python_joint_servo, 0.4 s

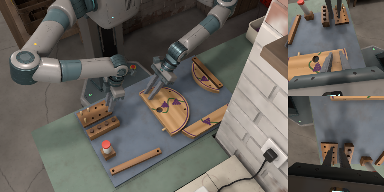R joints 105 56 -117 129 -93 88 -2, 444 -345 854, -7 -24 -97, 96 -28 0, 23. L joints 86 16 -101 105 -90 44 -12, 498 -153 830, -9 -58 -81, -99 16 0, 29. Torso joints 631. Base. Camera 1107 -698 1966, -44 37 -81, 65 76 -1
right.servo_j([1.838, 0.981, -2.046, 2.257, -1.628, 1.532, -0.038])
right.gripper.move(0.023)
left.servo_j([1.498, 0.274, -1.770, 1.832, -1.576, 0.767, -0.211])
left.gripper.move(0.029)
torso.move(0.631)
base.move(0.000, 0.000, 0.000)

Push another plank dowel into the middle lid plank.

right.servo_j([1.820, 0.849, -2.196, 2.293, -1.614, 1.803, 0.174])
right.gripper.move(0.025)
left.servo_j([1.475, 0.254, -1.794, 1.811, -1.592, 0.769, -0.206])
torso.move(0.629)
